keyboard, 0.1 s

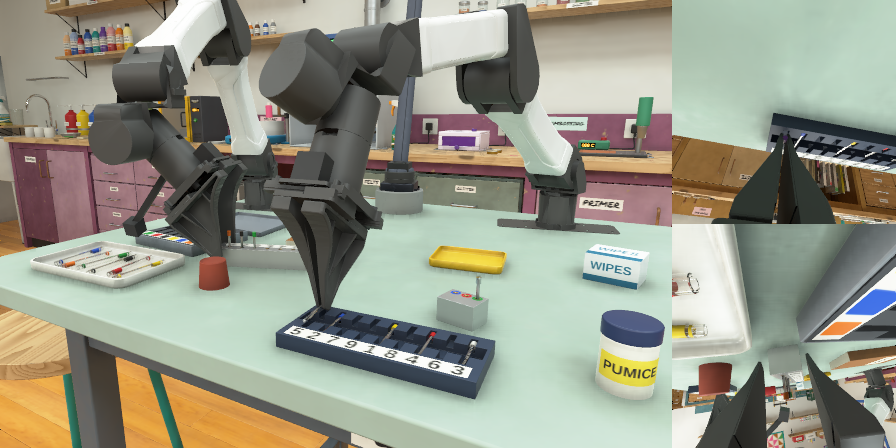R -160 183 644, 69 72 -13, 18 1 98, 45. L -11 177 445, -24 86 -45, 88 0 -47, 3. Camera 205, 0 23 97, 100 1 0

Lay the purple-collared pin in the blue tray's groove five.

L> a1 s1 x3
